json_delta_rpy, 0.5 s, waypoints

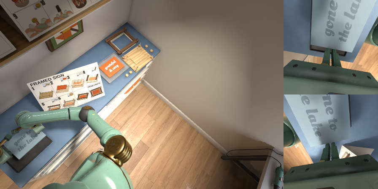R 510 -95 872, 0 0 -100, 100 -8 0, 6. L 525 103 869, 0 -2 -100, -100 8 0, 6. Base. Camera 110 -163 1986, 3 -43 -90, -79 -56 24

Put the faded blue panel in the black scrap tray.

{"right": {"position": {"x": -1.2, "y": 1.9, "z": 1.3}, "rotation": {"roll": 0.8, "pitch": -0.1, "yaw": 0.0}, "grip": 0.07}, "left": {"position": {"x": -1.7, "y": -4.7, "z": 1.8}, "rotation": {"roll": -0.5, "pitch": 0.1, "yaw": -0.2}, "grip": 0.07}, "base": {"forward": 12.1, "left": 30.3, "turn_left": 1.3}}
